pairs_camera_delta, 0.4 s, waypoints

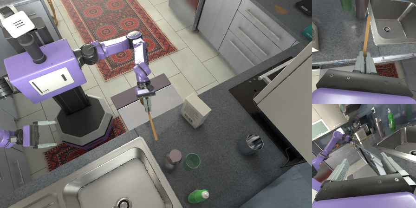R -488 139 936, 98 -9 18, 13 97 -19, 94. L -42 28 1052, 14 94 31, -96 20 -18, 8. Camera 1318, 5 -46 -89

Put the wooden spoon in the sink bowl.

R: position x=+0 y=+0 z=+0 rotation rx=+0.0 ry=+0.0 rz=-0.1 | L: position x=-59 y=+149 z=-68 rotation rx=-2.9 ry=+4.7 rz=+6.5 grip=-8
